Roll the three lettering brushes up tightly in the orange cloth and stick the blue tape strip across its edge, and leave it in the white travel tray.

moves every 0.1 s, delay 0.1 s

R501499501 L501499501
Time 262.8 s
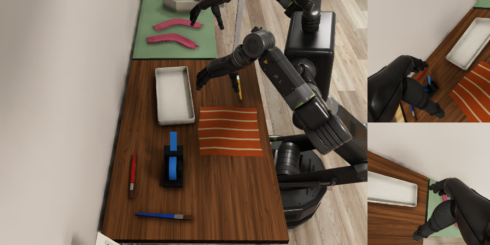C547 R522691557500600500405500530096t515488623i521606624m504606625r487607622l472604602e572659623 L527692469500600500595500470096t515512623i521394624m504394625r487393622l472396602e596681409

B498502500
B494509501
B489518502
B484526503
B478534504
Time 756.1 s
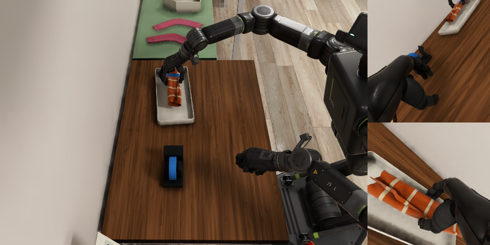C547 R487752543500600500400500492044t515514624i523573626m506574625r489542558l478542552e581702582 L553743424477596514585527454043t515482624i524425625m506424625r490460566l478461559e629695341

hold
R502504493
R503509487e496500495
R503513485500500499500
R503511489
R503511493
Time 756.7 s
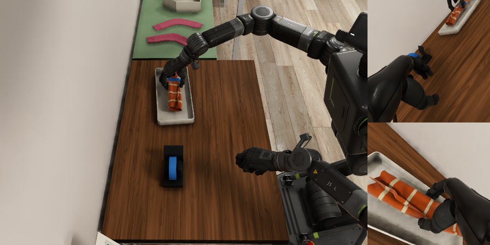C547 R487756538500600500400500492044t515514624i523573626m506574625r489542558l478542552e580703580 L553743424477596514585527454043t515482624i524425625m506424625r490460566l478461559e629695341

R502509496
R501509499
R501509500
R501509500
R501509500
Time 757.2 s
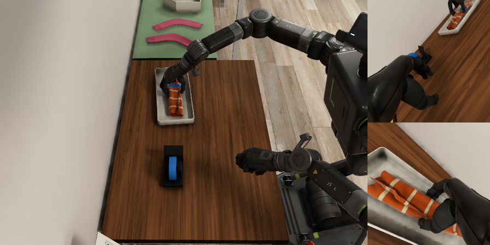C547 R488762537501600500400501492044t515514624i523573626m506574625r489542558l478542552e579705580 L553743424477596514585527454043t515482624i524425625m506424625r490460566l478461559e629695341

hold
R501501500
hold
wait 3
Rt501508499i500498499m500497499l501499501
Rt501501500i500505500m500504500r500500502
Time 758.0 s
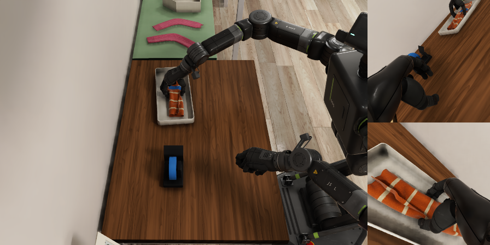C547 R488764537501600500400501492044t514514624i523573626m506574625r489542558l478542552e579706580 L553743424477596514585527454043t515482624i524425625m506424625r490460566l478461559e629695341

Rt500493500i500513500m500512500r500500504l501498505
Rt500489500i500515500m500514500r500499504l500499503
Rt500489500m500512500
Rt500494500m500506500r500500502l500500502
Rt500498500m500502500r500500502
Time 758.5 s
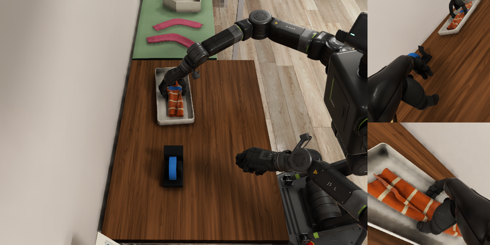C547 R488764537501600500400501492069t515505624i524588625m506589626r490541562l478540556e579706580 L553743424477596514585527454043t515482624i524425625m506424625r490460566l478461559e629695341

hold
Rr500500502l501500502
hold
hold
Rr500499501
hold
hold
Rr500499501
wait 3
R501493500
R501483500
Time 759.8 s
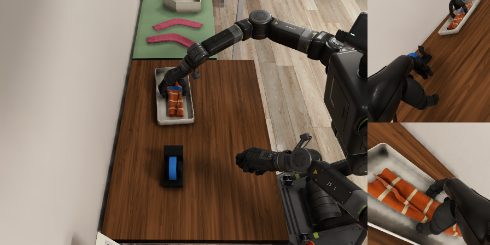C547 R488763537501600500400501492071t515504624i524589625m506590626r490540566l479539559e579706580 L553743424477596514585527454043t515482624i524425625m506424625r490460566l478461559e629695341

R501475501
R501473501
R503475504500499501500e503488503
R506478508500498502500
R511480515500497502500
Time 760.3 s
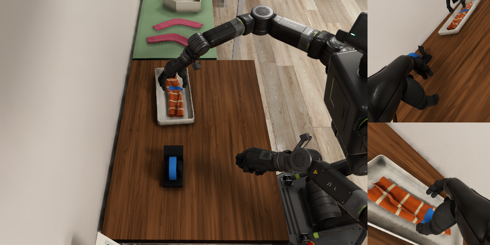C547 R489751538499600500400499491071t515504624i524589625m506590626r490540566l479539559e581700582 L553743424477596514585527454043t515482624i524425625m506424625r490460566l478461559e629694341

R516484521500495503500
R519485525500495504500
R520486526500495504500
R520486526500495504500
R520486526500494504500
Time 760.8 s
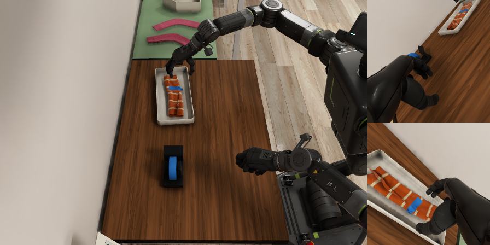C547 R498743551492600500402492482071t515504624i524589625m506590626r490540566l479539559e594700595 L553743424477596514585527454043t515482624i524425625m506424625r490460566l478461559e629695341

R520486525500494504500
R519486525500495504500
R515489520500496503500
R508494509
hold
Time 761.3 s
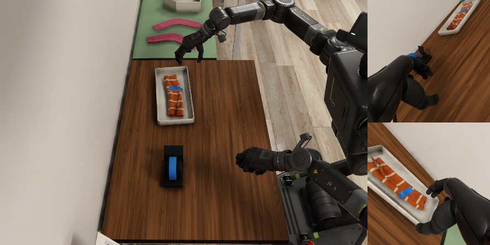C547 R505738562486599499404486474071t515504624i524589625m506590626r490540566l479539559e606701602 L553743424477596514585527454043t515482624i524425625m506424625r490460566l478461559e629694341

R500499499500500500500
hold
R500500498500501500500t500506500i500495500m500494500
R497502495500503498500t500511500i500489500m500489500
R494504492500504497500t500512500i500488500m500488500e488496493
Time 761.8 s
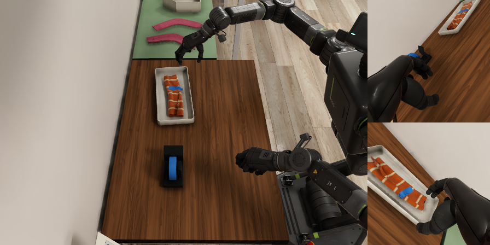C547 R504739561487599499404487476061t515508624i524584625m506585626r490540566l479539559e604701602 L553743424477596514585527454043t515482624i524425625m506424625r490460566l478461559e629694341

R493505492500505496500t500511500i500488500m500488500e488493492
R494504492500505496500t500510500i500488500m500487500e488496492
R494503492500505497500t500509500i500488500m500487500
R494505491500505497500t500510500i500488500m500487500
R493504492500505496500t500510500i500494500m500494500
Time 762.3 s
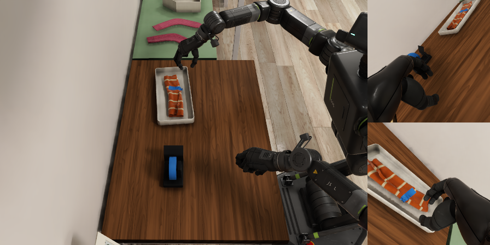C547 R501742556494600500401494485026t515524624i524565626m506565626r490540566l479539559e597699597 L553743424477596514585527454043t515482624i524425625m506424625r490460566l478461559e629695341

R493505492500505496500t500507500
R494505492500505497500t501503499i500496499m500496499r500500499l500500499
R494504492500505497500t500501500i500498500m500498500r500501500l500500501
R494504492500504497500t500501500i500499500m500499500
R494504492500504496500t500504499i500499499m500499499r500500498l500500499
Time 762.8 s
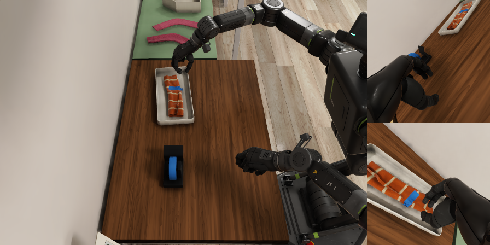C547 R497745552501600500400501494015t515530624i524561625m506560626r490541566l479539560e591699592 L553743424477596514585527454043t515482624i524425625m506424625r490460566l478461559e629695341

R494504492500505496500t500503500i500499500m500501500r500499500l501500500
R494504491500505497500t500503499i500498500m500498499r500500499l500500499
R494505492500505497500t500502500r500500498l500500498
R494506494500505497500t500500501i500501500m500501500r500500501l500500501
R495506494500505497500t500499501
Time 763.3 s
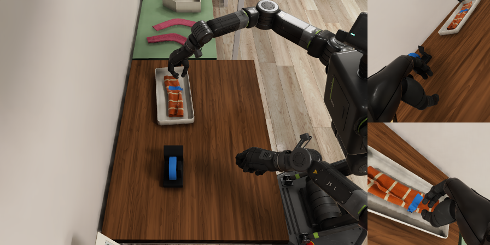C547 R494748548508600499400508503010t515534624i524559625m506559625r490540564l478539558e584699585 L553743424477596514585527454043t515482624i524425625m506424625r490460566l478461559e629695341

R496508495500503496500r500500502l500500501
R496513496500502495500
R497517497500500495500
R499518499500500496500l501500500
R500516501500500497500
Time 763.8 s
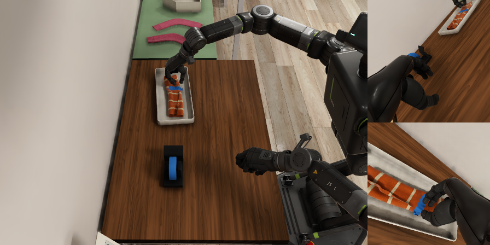C547 R492756546516599499401516506012t515533625i524561625m506561625r490540566l478539559e580701580 L553743424477596514585527454043t515482624i524425625m506424625r490460566l478461559e629695341

R501513500e498503497
R501508500
R501502500
hold
hold
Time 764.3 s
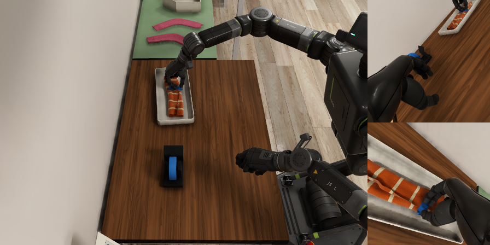C547 R492760546517598499402517506012t515533625i524561625m506561625r490540566l479539559e579702579 L553743424477596514585527454043t515482624i524425625m506424625r490460566l478461559e629695341

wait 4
R501500501
hold
R501501500
hold
R501500500
R500500500
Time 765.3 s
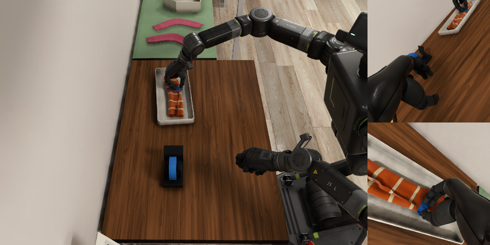C547 R492761546517599499402517506012t515533625i524561625m506561625r490540566l479539559e579703579 L553743424477596514585527454043t515482624i524425625m506424625r490460566l478461559e629695341

R498501500
R497501500
R496500501
R496500501
R497501501m501500501
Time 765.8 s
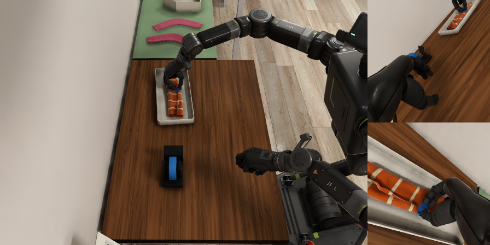C547 R490761546517598499402517506011t515533625i524559625m506560625r490540566l479539559e578703578 L553743424477596514585527454043t515482624i524425625m506424625r490460566l478461559e629695341

R497501500i500502501
R497501501
R498501501
Ri501504501m500502501
hold
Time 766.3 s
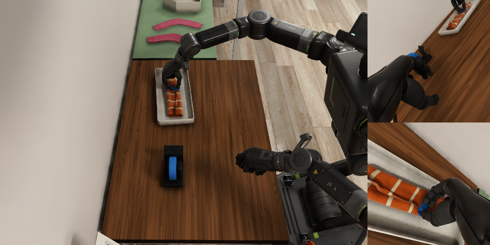C547 R488761546517599499402517506011t515533625i523559625m507559625r490540566l479539559e577704576 L553743424477596514585527454043t515482624i524425625m506424625r490460566l478461559e629695341

Rm500503501
Ri501505502
R501501500500500501500t500498500i501507502m499505501
R500501501500500503500m499505501
R499502501500500504500i501507501
R499502501501500504500i501507501m500503501
R499502501501500504500
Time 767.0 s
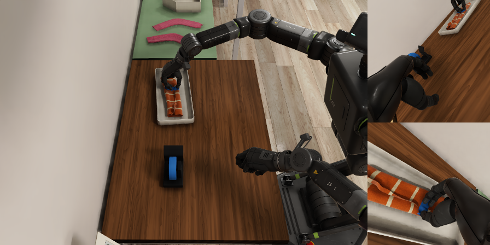C547 R487761546512599499401513506015t515531625i524561625m506563625r490540566l479539559e578704578 L553743424477596514585527454043t515482624i524425625m506424625r490460566l478461559e629695341

R499501501500500505500
R500502501500500505500
R501502501500500506500
R502501501501501507500i500503501m500501500
R502501501501500507500
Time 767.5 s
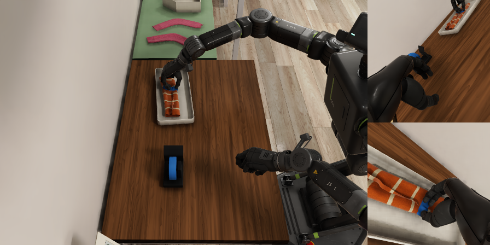C547 R486761546502600500400502506017t515532624i524564626m506564626r490540566l479539559e580705581 L553743424477596514585527454043t515482624i524425625m506424625r490460566l478461559e629695341

R502501501500500507500
R503501501500500507500i500501500m500499500
R503501501500500507500
R503501500500500507500
R502501500500500507500i501500500m501499500
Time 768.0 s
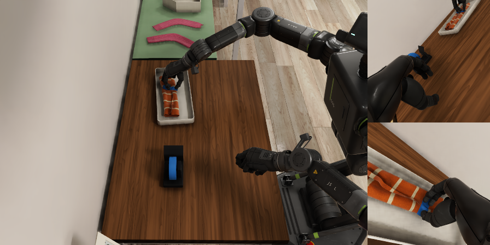C547 R486762547490599501401489506017t515532624i524564626m506563626r490540566l479539559e584706586 L553743424477596514585527454043t515482624i524425625m506424625r490460566l478461559e629695341

R502502500501500507500m501499500
R502501500501500507500i500499500m501498500
R502501500500500507500t499499500
R502502501500500505500i499498500m499499500
R502501501
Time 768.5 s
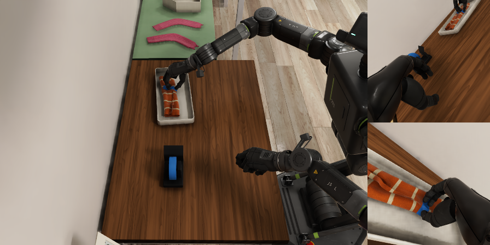C547 R487762546477597501403477506015t515532624i524563626m507561626r490540566l479539559e587708589 L553743424477596514585527454043t515482624i524425625m506424625r490460566l478461559e629695341

R501500500500500501500m499501500
hold
Ri500500499
R501500501t501499500
hold
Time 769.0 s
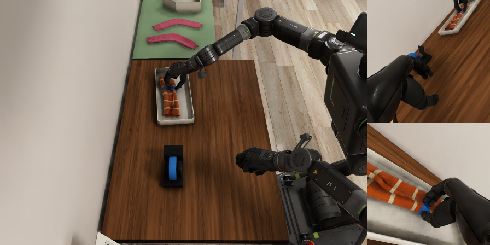C547 R487762546476597501403476506015t514532624i523562625m506562625r490540566l479539559e587708589 L553743424477596514585527454043t515482624i524425625m506424625r490460566l478461559e629695341

hold
Rt501499501
Rt501500500m500500499
Rt501504499i500499500m500498499r500500498l500500499
Rr500500497l500500497
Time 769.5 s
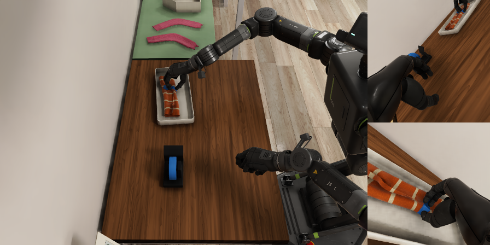C547 R487762546476597502403476506015t515532624i523562625m506562625r490540566l479539559e587709589 L553743424477596514585527454043t515482624i524425625m506424625r490460566l478461559e629695341

Rm500498500
Rr500500497
Rt500503500i500499500m500498500r500501498l500501498
Rt500504499r500501498
Ri500498499r500501498l500501498
Rt501505499m500498500r500501497l500500498
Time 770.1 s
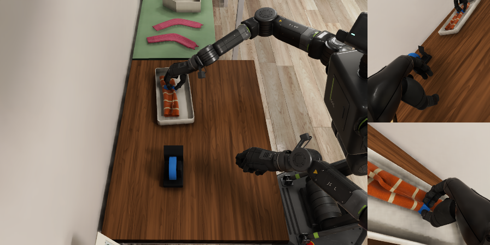C547 R487762547476597502403476506010t515535623i523561625m506560625r490541561l478541555e587709589 L553743424477596514585527454043t515482624i524425625m506424625r490460566l478461559e629695341

hold
Ri500499500
Rr500501499
Rt500501500i500498500m500499500
hold
Rt500502500
Rt500501500
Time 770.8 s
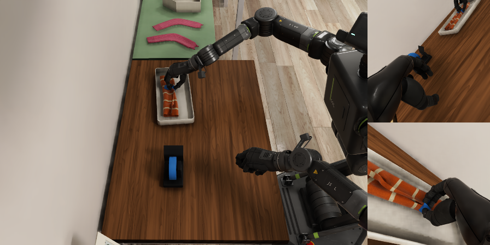C547 R487762546476597502403476506005t515538623i524560625m506557625r490542558l478540553e587708589 L553743424477596514585527454043t515482624i524425625m506424625r490460566l478461559e629695341

hold
Rt500499500r500499501
Ri500499500l501500501
R502500500t500497500i500501500m500502500r500500502l501500502
R503501500t500492502i500505501m500507501r500500502l501499504
R504501500t500489502i500507501m500510501r500497504l500499504
R504500500t500490501i500507500m500509501r500498504l500499504
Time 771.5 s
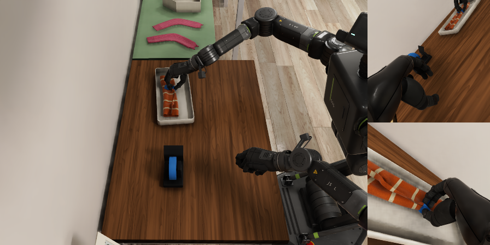C547 R487762546476597502403476506013t515533624i524562625m506560625r490541561l479540556e588709589 L553743424477596514585527454043t515482624i524425625m506424625r490460566l478461559e629695341

R504500500t500494500i500506500m500508501l500500502
R503500500r500500502l500500502
R503496500i500501500m500504500r500500502
R504492500i500499500r500501501
R504487502500499499500m501500500r500501501
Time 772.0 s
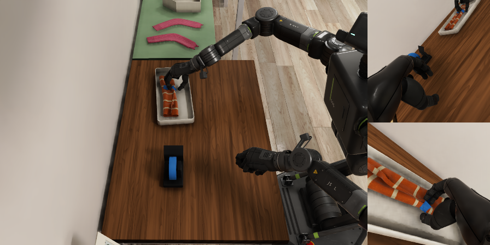C547 R489762546476597502403476506029t515526624i524569625m506570625r490539565l479539560e589708590 L553743424477596514585527454043t515482624i524425625m506424625r490460566l478461559e629695341

R503485505500497498500m500498500
R503484509500494498500i500499500m500497500
R504485511500493497500
R504484511500493497500
R504485510499493496500
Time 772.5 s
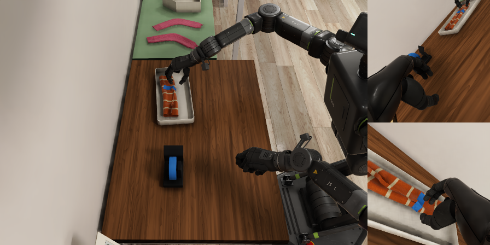C547 R491755550480598500402480497027t515526624i524568625m506568625r490540566l479539560e592705593 L553743424477596514585527454043t515482624i524425625m506424625r490460566l478461559e629695341

R503489507
R501495503500498499500
hold
hold
R501502494500505494500
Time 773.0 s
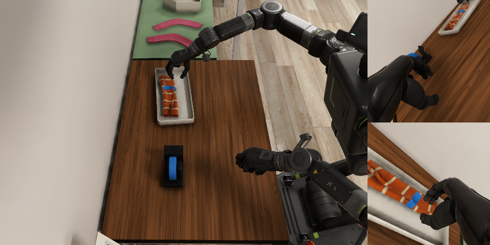C547 R491752553483599498402483492027t515526624i524568625m506568625r490540566l479539560e593704594 L553743424477596514585527454043t515482624i524425625m506424625r490460566l478461559e629695341

R500505489500509487500
R499506485500510483500e473491474
R499506486500510484500e476491474
R500506490500508489500
R501506495500504494500
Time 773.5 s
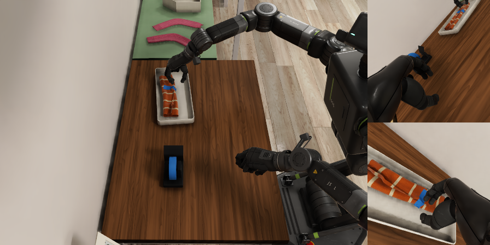C547 R491755547506600499400506507027t515526624i524568625m506568625r490540566l479539560e582700583 L553743424477596514585527454043t515482624i524425625m506424625r490460566l478461559e629694341

R501508499501502497500
R500507500
R500508500500500500500
R501507500
R501504500
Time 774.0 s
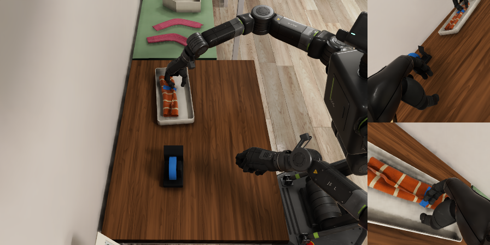C547 R491759546510599499401510510027t515526624i524568625m506568625r490540566l479539560e581702582 L553743424477596514585527454043t515482624i524425625m506424625r490460566l478461559e629694341

hold
hold
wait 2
R501500500
R501501501
R502501501
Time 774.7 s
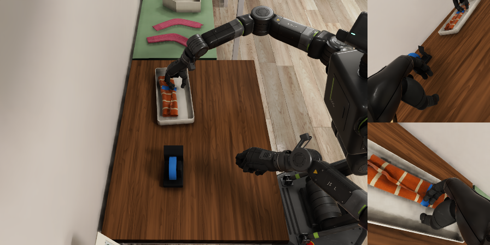C547 R491761546510599499401510510027t515526624i524568625m506568625r490540566l479539560e581703582 L553743424477596514585527454043t515482624i524425625m506424625r490460566l478461559e629694341

R502501500
R501501500
R501501500
R501501500
hold
R501502500i500501500
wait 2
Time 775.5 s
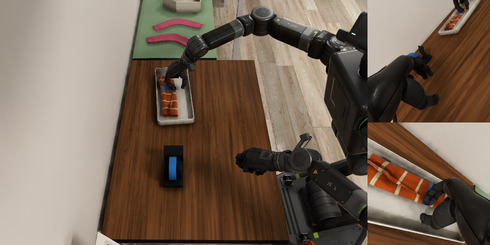C547 R492761546510600499401510510026t515525624i524567625m506567625r490540566l479539560e581703582 L553743424477596514585527454043t515482624i524425625m506424625r490460566l478461559e629694341

R501495500m500501501
R502491500t500497500i500505501m500505501
R503484500t500492500i500510500m500510500
R505478501t500487500i500514500m500514500
R507473503500499501500t500487500i500512500m500513500
R511474506500497502500m500508500
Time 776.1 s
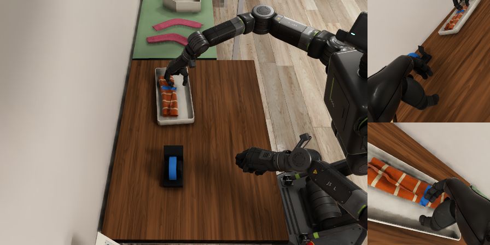C547 R493754546510599499401510510047t515516625i524579625m506579626r490540566l479539560e582700583 L553743424477596514585527454043t515482624i524425625m506424625r490460566l478461559e629694341

R516476515500492505500i500503500
R520479522500487508500
R523480527501485510500
R524482528501485510500
R523482528500485509500
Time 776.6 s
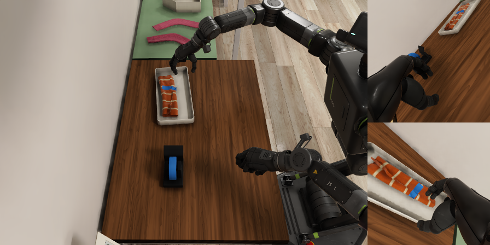C547 R502743556497600501401497490059t514510624i524584626m506584626r490540566l479539560e599700598 L553743424477596514585527454043t515482624i524425625m506424625r490460566l478461559e629694341

R521484526500486508500e535502521
R514489516500491506500
hold
hold
hold
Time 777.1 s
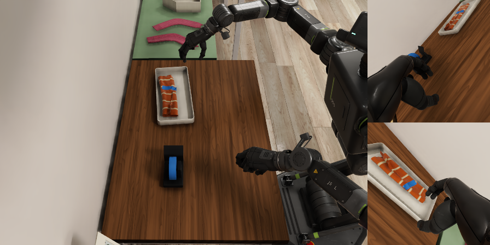C547 R508737565486599500404486474059t514510624i524584626m506584626r490540566l479539560e609701604 L553743424477596514585527454043t515482624i524425625m506424625r490460566l478461559e629694341

hold
hold
hold
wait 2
R490503491499502504500
R479507482498505508500
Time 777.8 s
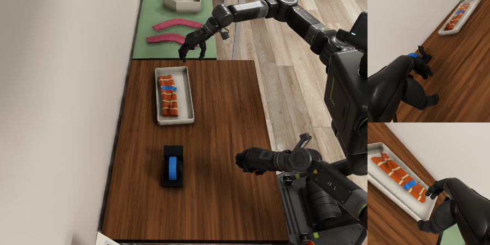C547 R506738564484599499404485476059t514510624i524584626m506584626r490540566l479539560e608701603 L553743424477596514585527454043t515482624i524425625m506424625r490460566l478461559e629694341

R474510478497506510500
R474509478497506511500
R474509478497506511500
R475509478497505511500
R475511479497505511500
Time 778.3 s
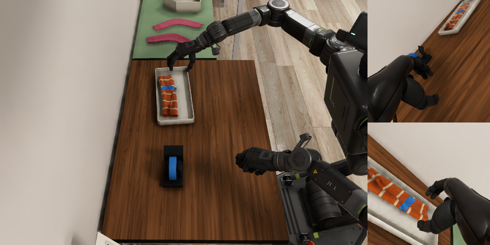C547 R491744552466594496407466487059t514510624i524584626m506584626r490540566l479539560e598705598 L553743424477596514585527454043t515482624i524425625m506424625r490460566l478461559e629694341

R477512481498505510500
R484515486499504507500e485511488
R491517492
R496518497
R498519498
